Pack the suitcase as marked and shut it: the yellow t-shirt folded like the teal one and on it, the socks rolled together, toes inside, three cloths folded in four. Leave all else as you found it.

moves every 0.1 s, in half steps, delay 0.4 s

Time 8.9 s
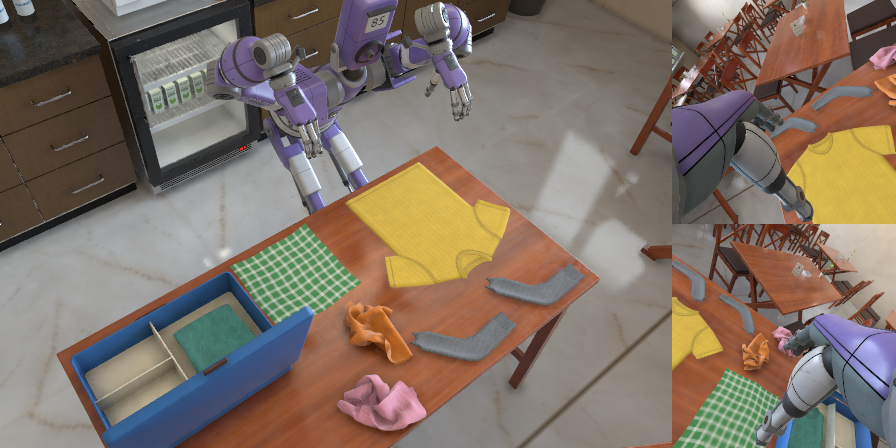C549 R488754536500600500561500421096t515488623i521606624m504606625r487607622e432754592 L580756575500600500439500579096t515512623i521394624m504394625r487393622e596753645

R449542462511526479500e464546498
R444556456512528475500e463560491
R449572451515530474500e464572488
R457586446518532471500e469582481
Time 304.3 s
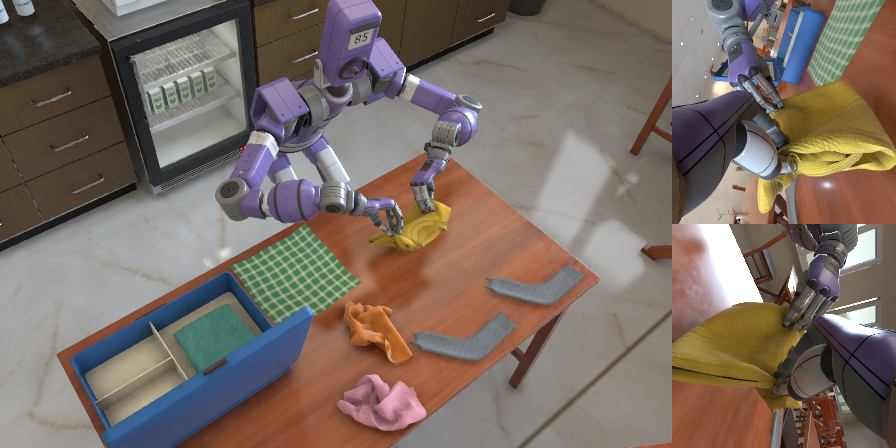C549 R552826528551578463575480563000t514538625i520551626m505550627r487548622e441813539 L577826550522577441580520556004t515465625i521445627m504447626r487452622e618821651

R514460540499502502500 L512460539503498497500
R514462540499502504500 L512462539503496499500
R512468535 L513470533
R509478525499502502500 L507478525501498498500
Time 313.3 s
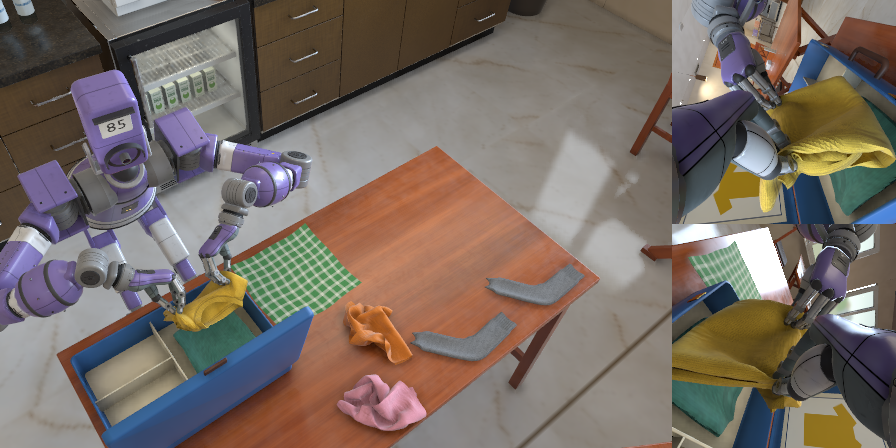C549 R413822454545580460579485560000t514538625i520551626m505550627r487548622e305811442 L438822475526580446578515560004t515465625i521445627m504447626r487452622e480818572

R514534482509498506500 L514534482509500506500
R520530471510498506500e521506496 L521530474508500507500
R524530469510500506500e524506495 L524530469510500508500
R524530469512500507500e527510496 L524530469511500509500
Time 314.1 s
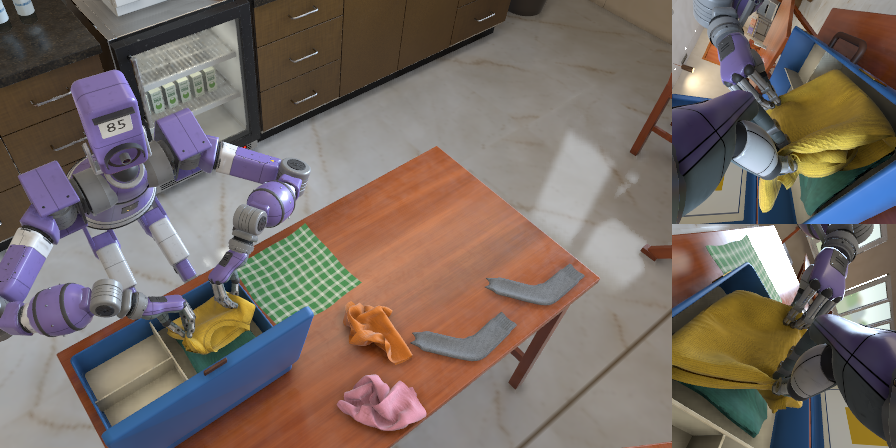C549 R417839448540586469579484559000t514538625i520551626m505550627r487548622e309817442 L443839469520586454578515561004t515465625i521445627m504447626r487452622e478824569

R518534477515500510500 L518532477514498512500
R515532480516500509500 L514532482514500512500
R511530483518500509500 L513530484516500513500
R510528485518500509500 L512530486516500513500
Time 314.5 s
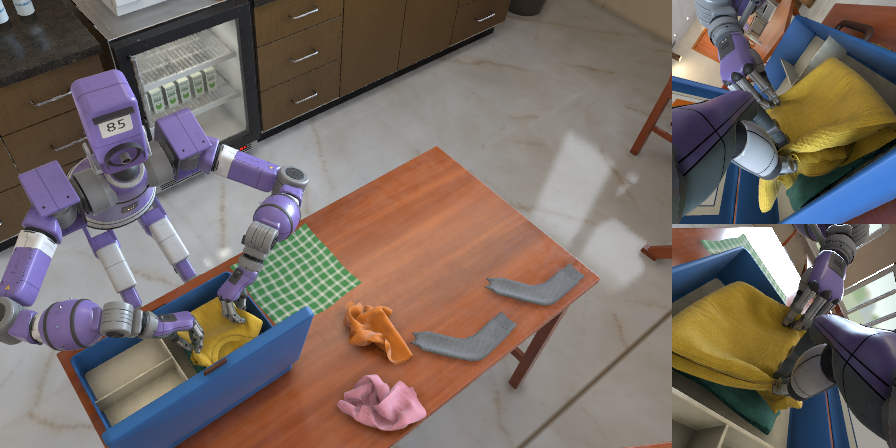C549 R422847441533593482580483558000t514538625i520551626m505550627r487548622e318821441 L448847463511593465576514563003t515465625i521445627m504447626r487452622e476827561

R510528487518500509500 L512530487514500512500
R507530488519500507500 L511530489514500512500
R506526491515500506500 L507524492513500510500
R502520494510500506500 L504518495509500506500e497496486
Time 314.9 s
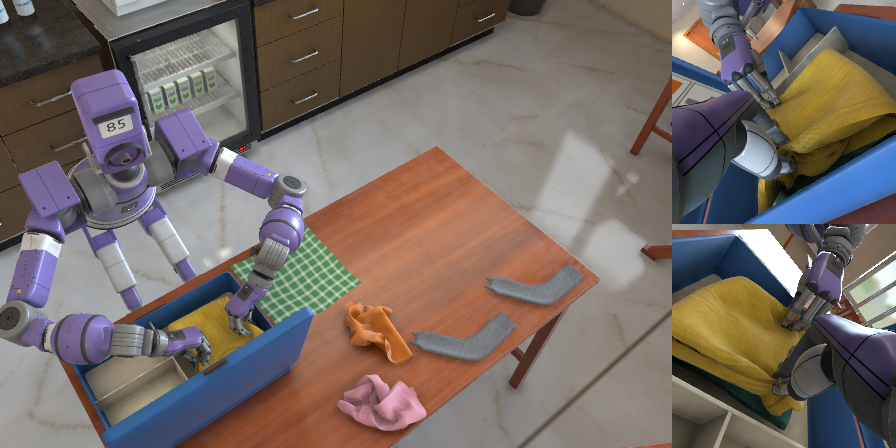C549 R425854438527596493581481556000t514538625i520551626m505550627r487548622e323823441 L450854460503597475575514565003t515465625i521445627m504447626r487452622e474828556

R501520496 L503518497505498504500
hold
L503516499
hold
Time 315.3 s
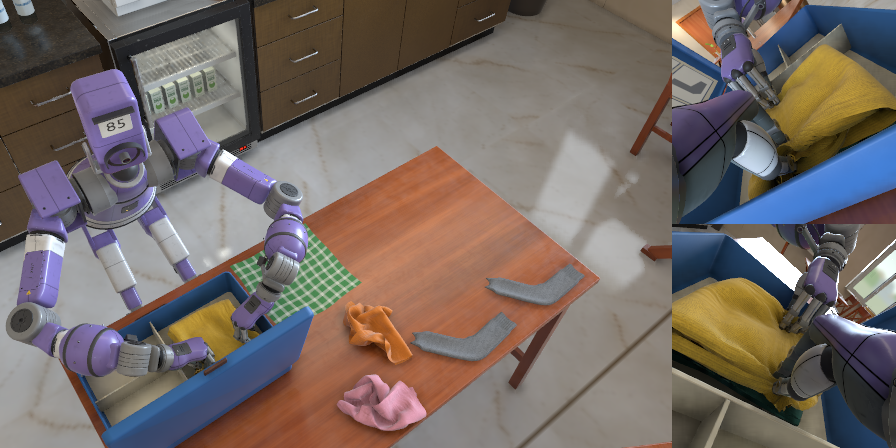C549 R426858436521597507582478553000t514538625i520551626m505549626r487548622e330825442 L451859458493599486574514566003t515465625i521445627m504448626r487452622e472828549

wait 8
L503516499503500499500
hold
hold
hold
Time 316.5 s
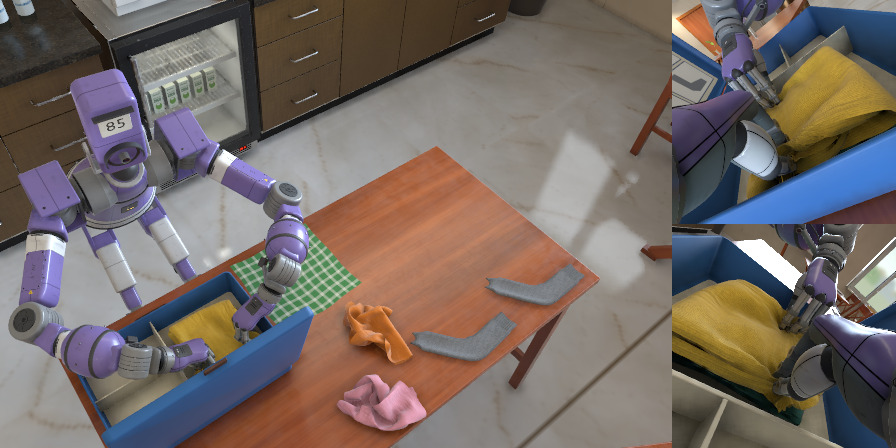C549 R426858436521598508582478553000t514538625i520551626m505549626r487548622e331825442 L452859458492599487573515566003t515465625i521445627m504448626r487452622e472828549

hold
hold
R501518498501500503500
hold
hold
R498518499
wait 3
R500510500t502517494i500490496m500495497r500501500 L502508501t501483494i500511496m500505497r500500499
R498502499t501507497i501500499m499504499r500508501 L502500501t501492497i500502498m500498499r500493500
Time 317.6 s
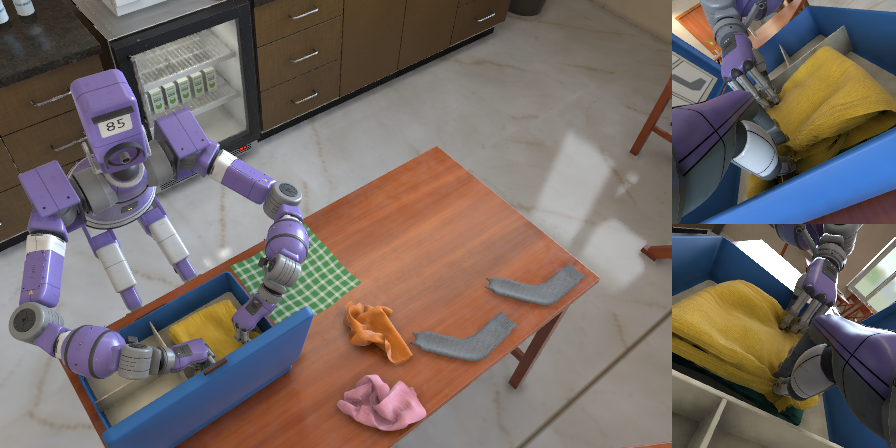C549 R427858436521598508582478553000t514538625i520551626m505549626r487548622e331825442 L452859458492599487573515566003t515465625i521445627m504448626r487452622e472828549

R498500499t501492499i501512501m499513500r500516501 L502498501t500505499i500490500m500489500r499484501
R500498500t500485499i500514499m500518500r499520500 L500496500t500512499i500485499m501484500r499480500
R500498500t500482500i500518499m501515499r500517500 L500496500t500514500i500485499m501484500r501484499
R500498500t500485500i499516499m501515499r501510499 Lt500513500r501490499
Rt500493500i500509500m500506500r501504499 L500498500t500506500i500497500m500497500
R500498500t501500500i500502500m500502500 L504498501t499504500
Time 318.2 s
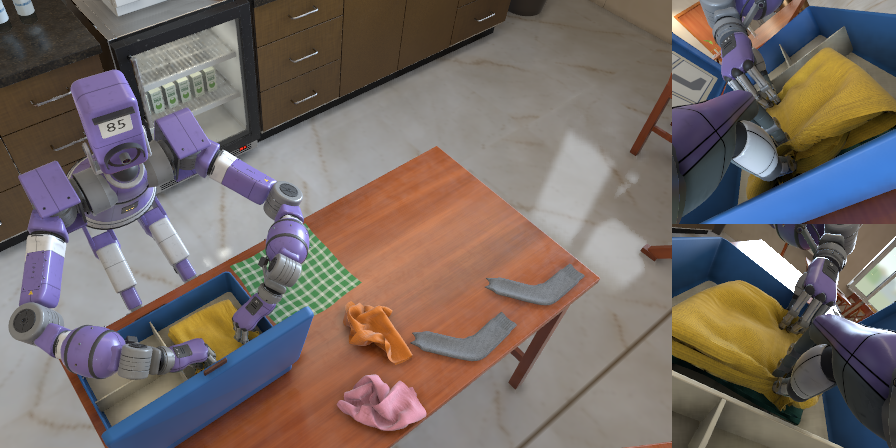C549 R426858436520598508582479553005t515537624i521556626m504557626r487558623e331825442 L452858458492599488573514567010t515466624i521440626m504441626r487442623e472828549

R500498500t500503500i500498500 L504498501
R500496500t500507500i500499500m499500500r500497500 L504498501
R501492498t501511499i500497500m500499500 L503492503
R499488497t501515497i500495499m500498499 L501488503
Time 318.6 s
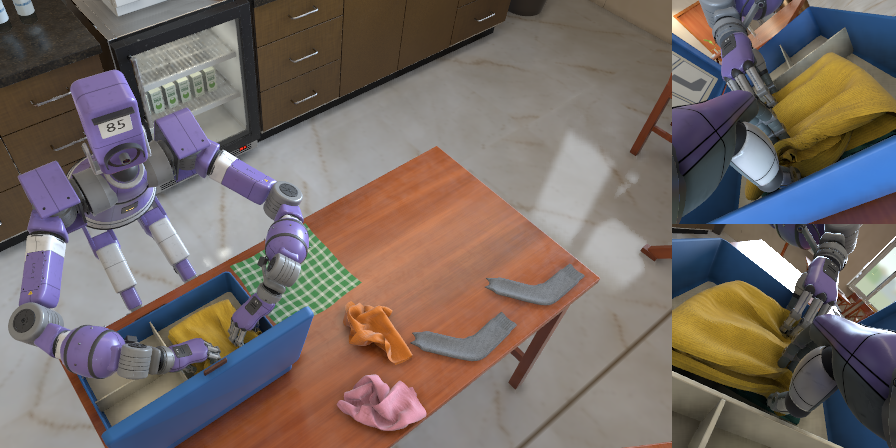C549 R426857436520598508582479553038t515520624i521573625m504572625r488571622e331824442 L452857457492599488573514567034t515478624i521429625m504429626r487429622e472827549

R498484499t501510497m500497499r500498500 L500484500t500499500
R498480499t500504499m500498500r500497500e497486497 L500482500t500498500
Rt499488502i500503501m500501501r500503500e499488497 L500488500
R500496500t499487503 L502494501
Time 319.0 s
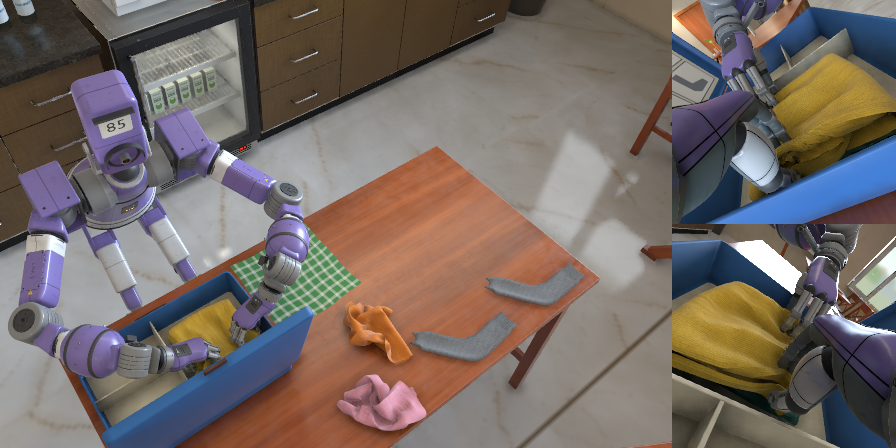C549 R426856436520598508582479553027t516529624i521570625m504571625r488568621e331824442 L452856458492599488573514567034t515479624i521429626m504429626r487429622e473826549

hold
hold
hold
hold
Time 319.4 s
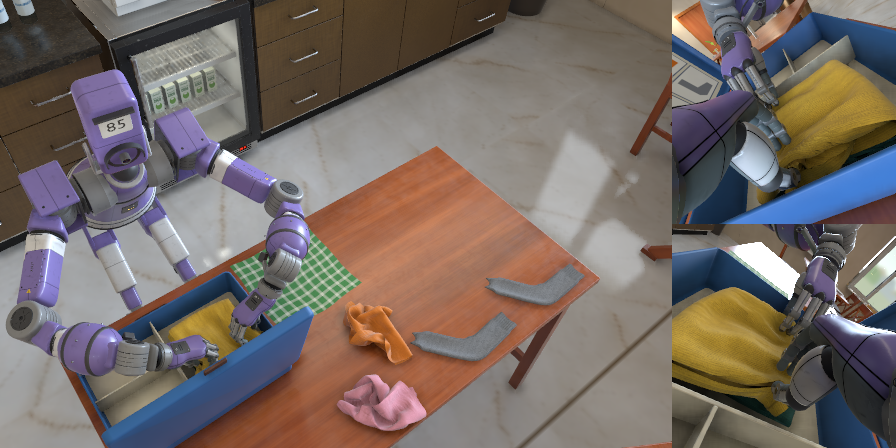C549 R426853436520598508582479553023t516531623i521568625m504569625r488568622e330822441 L452853458492599488573514567033t515477624i521429626m504429626r487429622e473825549

R497484501500504500500 L499484502500496500500
R496466500499508502500 L499466504500492500500
R491450501499512504500 L500452506500490500500
R487444501498512506500 L502444512499490502500
R483442500498508506500 L504440517499492502500
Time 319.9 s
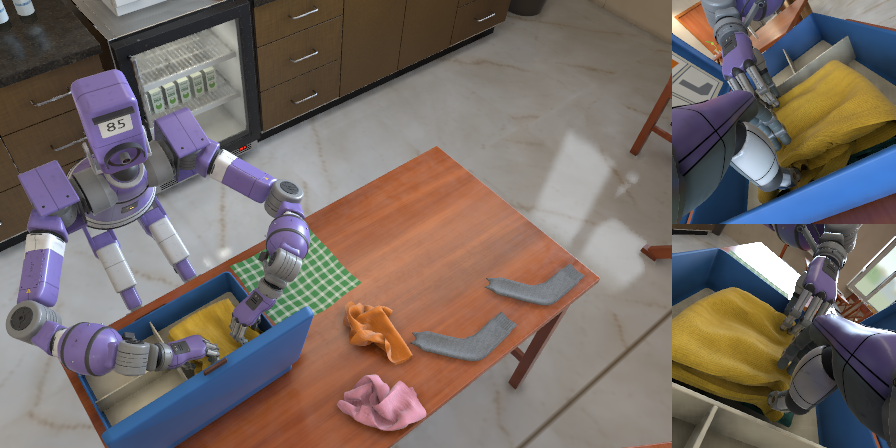C549 R426853436520598508582479553032t515523625i521570625m504570625r488571622e330821441 L452853458492599488573514567033t515477624i521429626m504429626r487429622e473825549

R477444497 L508444523
R471446497499500502500e483468495 L513448527
R469450496499500504500 L516450530e511472520
R472460495 L517458528
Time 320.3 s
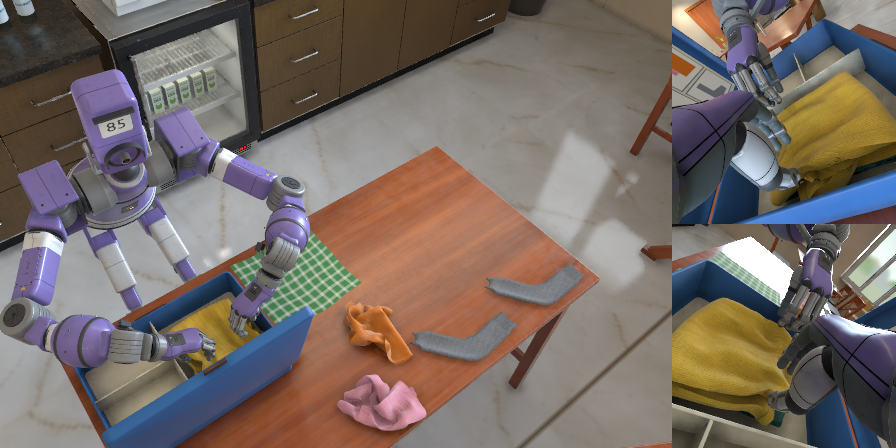C549 R423841436517598505587482546032t515523625i521570625m504570625r488571622e327815440 L453841460492599487568515572033t515477624i521429626m504429626r487429622e475820551

R478472495499500502500 L513474522
R486486497 L506488511
L501496503
hold
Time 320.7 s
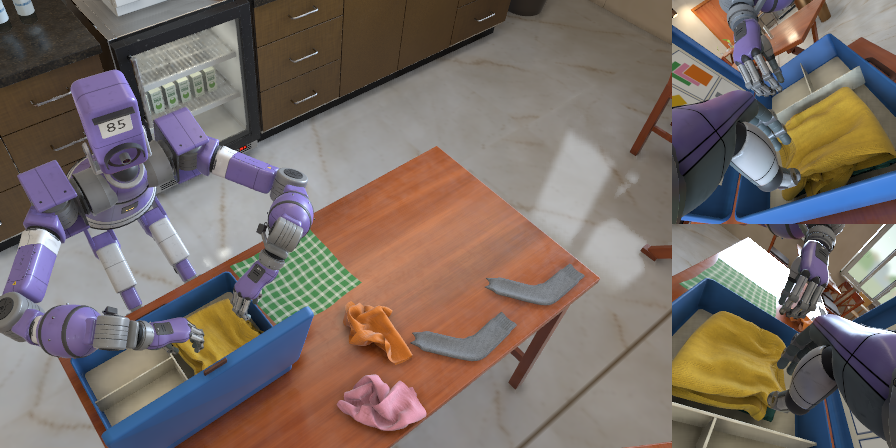C549 R417830435515599504588485546032t515523625i521570625m504570625r488571622e323809439 L456830466493599487567515573033t515477624i521429626m504429626r487429622e477815555

hold
L499506497507500494500i500501500m500501500r500501500
L496514494513500488500t500499500
L491520490519500484500
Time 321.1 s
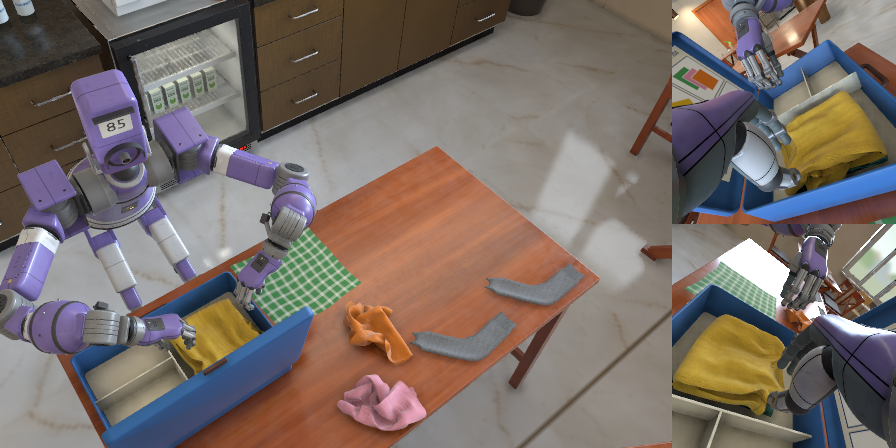C549 R415827434515599504588486546032t515523625i521570625m504570625r488571622e322808439 L457827468492599487567515573033t515477624i521429626m504429626r487429622e478814556

L489522489523500481500
L489524489523500479500t500499500
L489526489525498480500
L487524488525498480500
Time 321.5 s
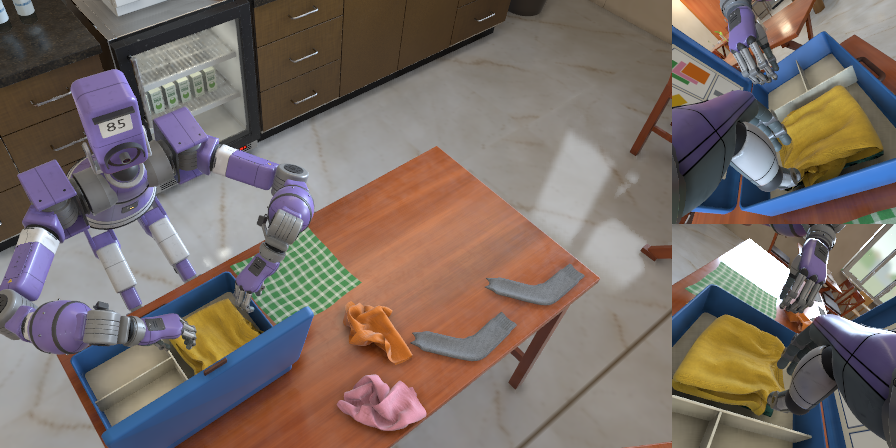C549 R415827434514599504588486546032t515523625i521570625m504570625r488571622e322808439 L456830467500600496568503573031t515477624i521430626m504430626r487430622e477812552

L489524489523500481500
L490520492519500484500
L494514493513500488500
hold
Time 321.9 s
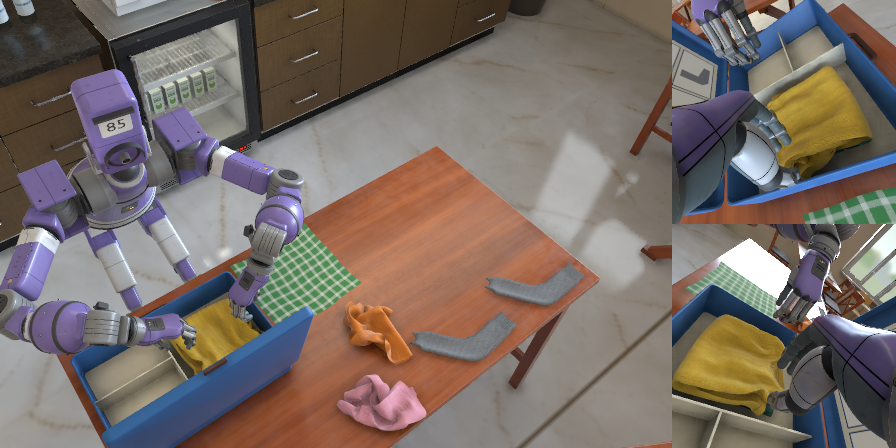C549 R415827434514599504588486546032t515523625i521570625m504570625r488571622e322808439 L454835466515598515566479572031t515476624i521430626m504430626r487430622e473808542

L498502499
L500500500500500500500
hold
Lt500503500i500498500m500497500r500498500
